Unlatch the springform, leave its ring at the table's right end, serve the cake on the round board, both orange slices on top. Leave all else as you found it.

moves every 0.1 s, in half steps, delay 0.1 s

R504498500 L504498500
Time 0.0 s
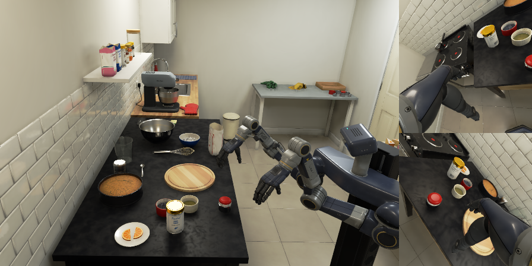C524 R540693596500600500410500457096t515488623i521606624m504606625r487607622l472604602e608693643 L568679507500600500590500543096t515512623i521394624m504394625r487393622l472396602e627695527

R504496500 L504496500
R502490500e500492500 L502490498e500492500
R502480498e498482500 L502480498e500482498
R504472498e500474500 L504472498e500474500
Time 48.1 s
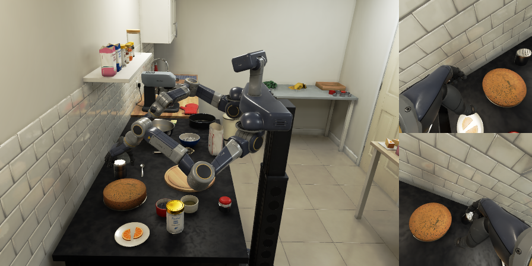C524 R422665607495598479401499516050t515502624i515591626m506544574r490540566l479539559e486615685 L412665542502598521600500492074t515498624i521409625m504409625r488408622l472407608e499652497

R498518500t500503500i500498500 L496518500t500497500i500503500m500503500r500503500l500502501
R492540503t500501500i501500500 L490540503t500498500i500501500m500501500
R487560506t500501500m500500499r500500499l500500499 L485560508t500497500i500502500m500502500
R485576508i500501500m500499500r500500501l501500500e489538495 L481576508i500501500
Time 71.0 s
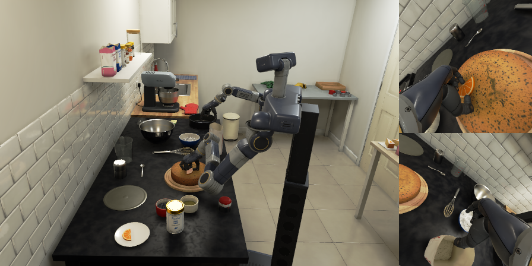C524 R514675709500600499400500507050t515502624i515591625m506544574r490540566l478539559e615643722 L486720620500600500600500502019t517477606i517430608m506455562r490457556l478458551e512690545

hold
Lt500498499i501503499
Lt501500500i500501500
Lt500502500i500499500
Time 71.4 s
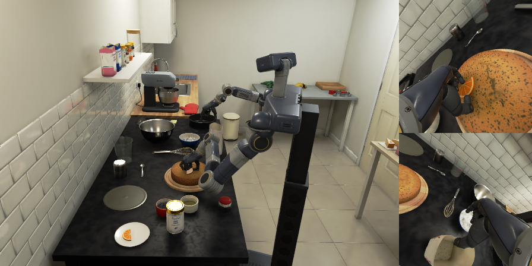C524 R514675709500600499400500507050t515502624i515591625m506544574r490540566l478539559e615643722 L486720620500600500600500502019t516477606i517430608m506455562r490457556l478458551e512690545

Lt500504501i500497500
Lt499505501i500496500
Lt499505501i499493500m500501503r500501502l500501501
Li498493501m500501507r501503503l501502505
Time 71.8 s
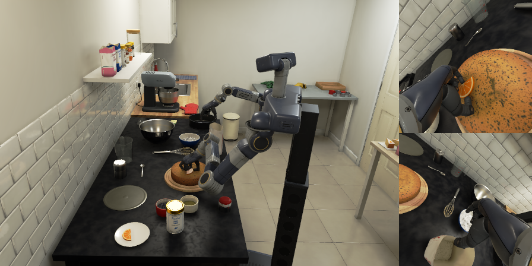C524 R514675709500600499400500507050t515502624i515591625m506544574r490540566l478539559e615643722 L486721620500600500600500502025t516481607i517428607m506455562r490457556l478458551e513691544

Li498494501m500502507r500502506l500501503
Li499496501m500500506r500501504l501501505
Lm500500505l501501504
Lr500500502
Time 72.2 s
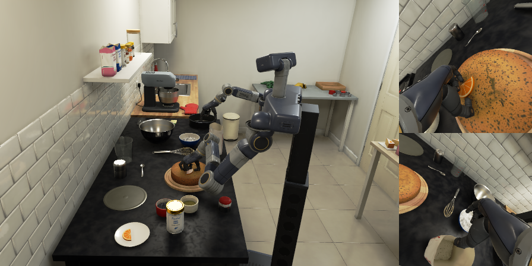C524 R514675709500600499400500507050t515502624i515591625m506544574r490540566l478539559e615643722 L486721620500600500600500502029t516483607i516422607m506457571r490460561l478460556e513691544

Lm500500503r500500502l500500502
L500490498r500500502
L502472498r500500502l500500501
L497458490i500501500r500500502
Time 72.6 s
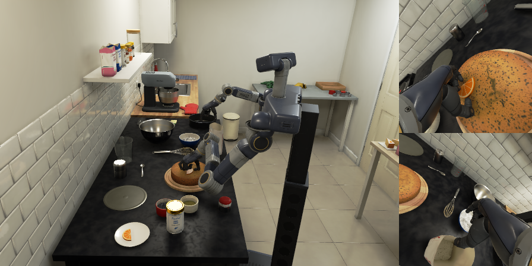C524 R514675709500600499400500507050t515502624i515591625m506544574r490540566l478539559e615643722 L486719620500600499600500502030t516483607i516420608m506457574r490460564l478461559e512690545

L489454477500498500500i500502500r500500502
L477466454i500503500e492488469
L462490432500496500500e507496441
L454506417500494500500e522504429
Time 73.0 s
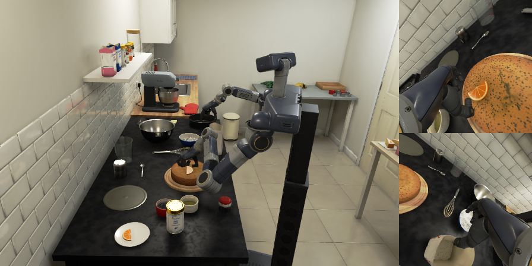C524 R514675709500600499400500507050t515502624i515591625m506544574r490540566l478539559e615643722 L482711613500600499600500503029t516483607i516423608m506457574r490460566l478461559e510688542

L451510411e530506426
L451508411500496500500e534504430
L449508411500494500500e535500438
L449510411500494500500e536498442
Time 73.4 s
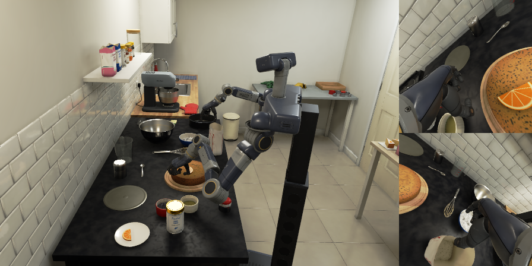C524 R514675709500600499400500507050t515502624i515591625m506544574r490540566l478539559e615643722 L471713594500600500600500507029t516483607i516423608m506457574r490460566l478461559e517689526

L449510411500494500500e534498448
L449508411500494500500e531496454
L449508411500496502500e529492458
L449510411500496502500e526492463
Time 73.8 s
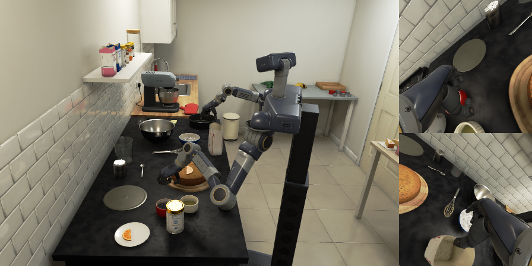C524 R514675709500600499400500507050t515502624i515591625m506544574r490540566l478539559e615643722 L459716574501600500599499511029t516483607i516423608m506457574r490460566l478461559e524688514

L451510411500494500500e521490469
L451508411500494500500e515488474
L450508413500494502500e511486477
L450510413500494502500e506486479
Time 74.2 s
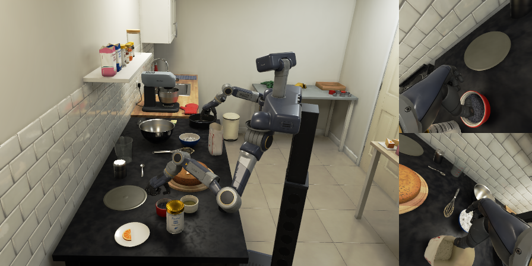C524 R514675709500600499400500507050t515502624i515591625m506544574r490540566l478539559e615643722 L447718554501600500599499515029t516483607i516423608m506457574r490460566l478461559e529686506

L452510413500494500500e502484482
L451508411e498482484
L449508411500496502500e492480487
L449508411500494502500e488480487
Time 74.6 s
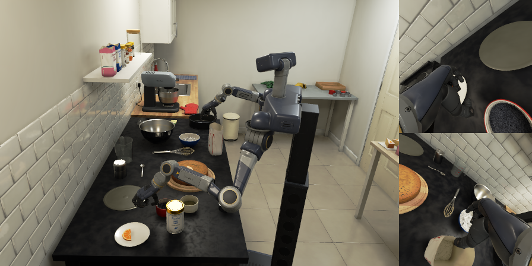C524 R514675709500600499400500507050t515502624i515591625m506544574r490540566l478539559e615643722 L436720535501600500598499519029t516483607i516423608m506457574r490460566l478461559e530682502

L452508413500494502500e483480492
L454508419500494502500e479478494
L459506426
L467506441498496502500
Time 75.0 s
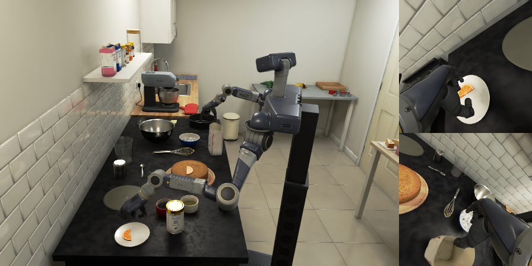C524 R514675709500600499400500507050t515502624i515591625m506544574r490540566l478539559e615643722 L425723516501600500597499523029t516483607i516423608m506457574r490460566l478461559e527677500

L477504456
L487500475
L497498490
hold
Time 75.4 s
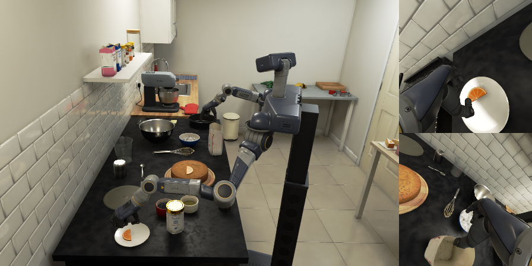C524 R514675709500600499400500507050t515502624i515591625m506544574r490540566l478539559e615643722 L420723508500600500597500524029t516483607i516423608m506457574r490460566l478461559e523675500

hold
hold
L502520498500498500500
L502538498
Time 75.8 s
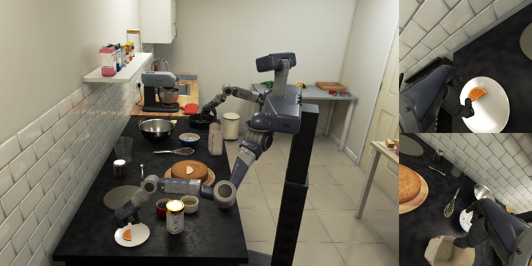C524 R514675709500600499400500507050t515502624i515591625m506544574r490540566l478539559e615643722 L420724508500600499597501525029t516483607i516423608m506457574r490460566l478461559e523675500

L502542498502498500500
L504538498
L504530500500498500500
L502522500e494500505
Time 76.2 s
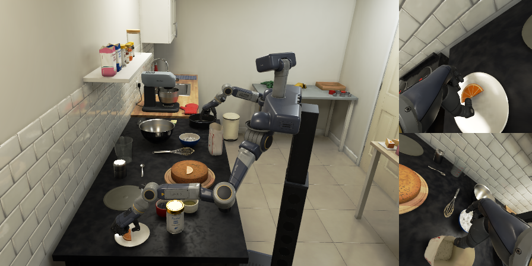C524 R514675709500600499400500507050t515502624i515591625m506544574r490540566l478539559e615643722 L420733507500600500597500526029t516483607i516423608m506457574r490460566l478461559e523678503

L502520500
L502516500
L502510500
hold
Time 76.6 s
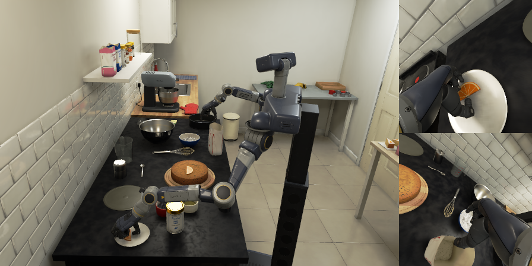C524 R514675709500600499400500507050t515502624i515591625m506544574r490540566l478539559e615643722 L420738507500600500596500526028t516483607i516424608m506457574r490460566l478461559e523678504

Li500499500
hold
L504502500
L502502500
L502504500
hold
Lt501500500
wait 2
Lt501494499i500505500
hold
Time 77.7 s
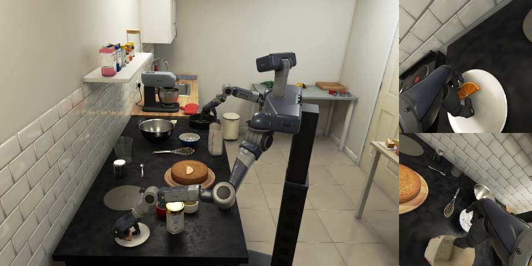C524 R514675709500600499400500507050t515502624i515591625m506544574r490540566l478539559e615643722 L420738507500600500596500526028t516483607i516423607m506457574r490460566l478461559e523679504

Lt501495500
Li500504500
Li500504501
Lt500501500i501504501
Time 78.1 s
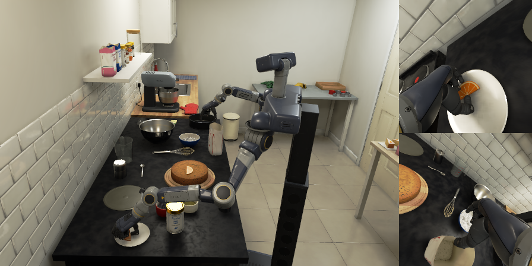C524 R514675709500600499400500507050t515502624i515591625m506544574r490540566l478539559e615643722 L420738507500600500596500527020t517478606i517428607m506457574r490460566l478461559e523679504

Li500501500m500500499
Lt499498499i500502499m500500497r500500497l501500498
Lt500497499
Lt500495499i500504499m500500497r500500497l501500497
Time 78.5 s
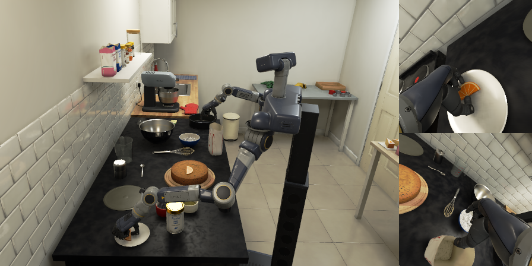C524 R514675709500600499400500507050t515502624i515591625m506544574r490540566l478539559e615643722 L420738507500600500596500527020t517478606i517430607m506457573r490460565l479461559e523679504

Lm500500497r500500497
L502502500m500500497l501500498
Li501505499m500500497r500500497l500500498
L502496500m500500497r500500497l500500498
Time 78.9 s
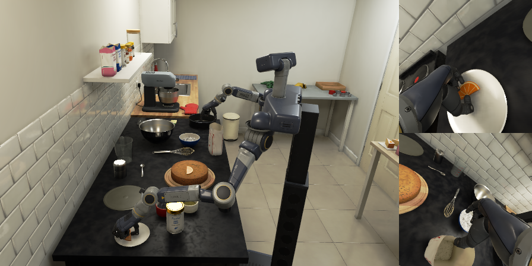C524 R514675709500600499400500507050t515502624i515591625m506544574r490540566l478539559e615643722 L420738507500600500596500527019t516477606i517430607m506457569r490460561l479461556e523679504

L502486500
L502476500t501496499m500500497r500499497l500499498
L504472504
L512472517
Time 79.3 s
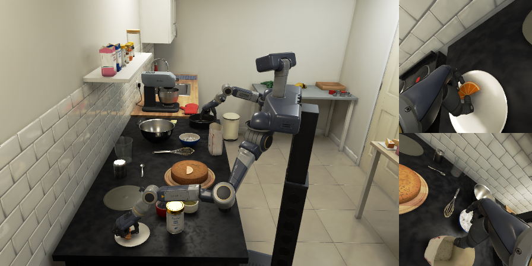C524 R514675709500600499400500507050t515502624i515591625m506544574r490540566l478539559e615643722 L420736507500600500596500526019t517477607i517431607m506457566r490460559l479460554e523678503

L520474534500502500500i500504499m500499498r500499499l500499498
L528474553e511506495
L536470568500504500500e512506497
L539466578500506500500m500499499r499499499l500499500e510510501
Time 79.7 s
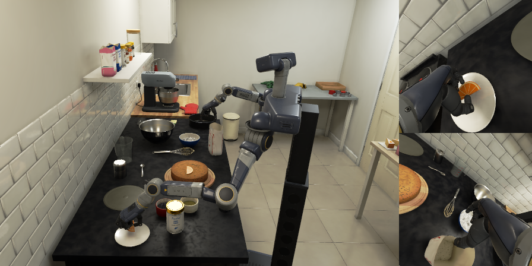C524 R514675709500600499400500507050t515502624i515591625m506544574r490540566l478539559e615643722 L424730515500600500597500526019t517477607i517430607m506456563r490459557l478459551e526679502

L542464582e505510506
L544464584502504498500e499508508
L542462584502506498500e493504511
L542466584500506498500e489504513
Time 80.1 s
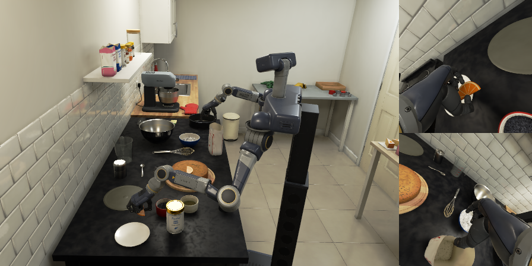C524 R514675709500600499400500507050t515502624i515591625m506544574r490540566l478539559e615643722 L433722533500600500597500522019t517477607i517430607m506455562r490458556l478458551e528682502

L544468584e484504516
L544474586500504500500e480504518
L544480586500506500500e478504523
L544486587500506498500e475506529
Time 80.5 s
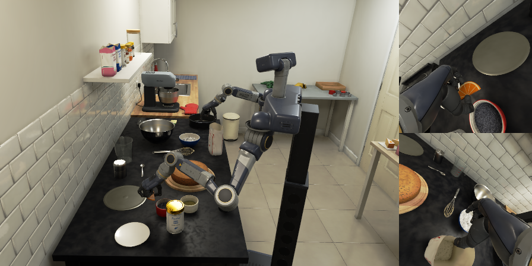C524 R514675709500600499400500507050t515502624i515591625m506544574r490540566l478539559e615643722 L442715552500600500598500519019t517477607i517430607m506455562r490458556l478458551e526683506

L544492587502506498500e474506533
L546498587e474506535
L546500587500504500500e473506541
L544502587500506500500e469506546
